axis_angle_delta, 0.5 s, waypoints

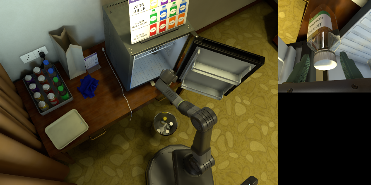R 638 159 900, 44 -26 -86, 51 86 0, 57. Base. Camera -70 536 2343, 38 -10 -92, -6 -99 9

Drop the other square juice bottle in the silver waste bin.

position: -0.3 0.2 -0.1; rotation: 0.51 0.86 -0.03 7.3
base: 0.0 0.0 0.0
